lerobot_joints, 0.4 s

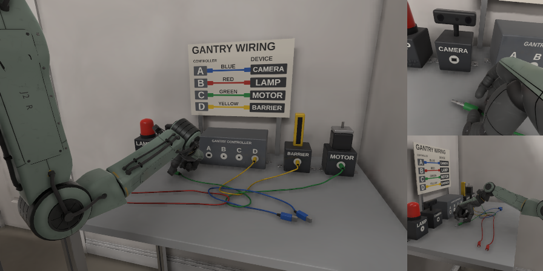R joints 23 -4 110 32 -72 -1, 550 -31 19, 11 49 -86, 98 -21 0, 13, tips 22 33 129, 23 79 130, 8 53 89, -14 49 79. Torso joints 666. Base. Camera -196 -396 398, 90 31 -29, 32 -95 -3
{"j1.pos": 22.6, "j2.pos": -4.0, "j3.pos": 109.6, "j4.pos": 31.9, "j5.pos": -71.6, "j6.pos": -0.7, "grip.pos": 12, "thumb_x.pos": 21.7, "thumb_y.pos": 33.5, "thumb_z.pos": 128.5, "index_x.pos": 23.2, "index_y.pos": 79.3, "index_z.pos": 130.5, "middle_x.pos": 7.7, "middle_y.pos": 52.6, "middle_z.pos": 89.2, "ring_x.pos": -13.5, "ring_y.pos": 48.6, "ring_z.pos": 79.2, "t1.pos": 666.4, "forward.pos": 0.0, "left.pos": 0.0, "turn_left.pos": 0.0}

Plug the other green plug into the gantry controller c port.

{"j1.pos": 21.5, "j2.pos": -4.5, "j3.pos": 106.6, "j4.pos": 32.0, "j5.pos": -67.9, "j6.pos": -1.7, "grip.pos": 12, "thumb_x.pos": 21.7, "thumb_y.pos": 33.3, "thumb_z.pos": 128.5, "index_x.pos": 22.5, "index_y.pos": 78.6, "index_z.pos": 130.4, "middle_x.pos": 7.4, "middle_y.pos": 52.8, "middle_z.pos": 89.0, "ring_x.pos": -13.5, "ring_y.pos": 48.9, "ring_z.pos": 79.2, "t1.pos": 666.4, "forward.pos": 0.0, "left.pos": 0.0, "turn_left.pos": 0.0}
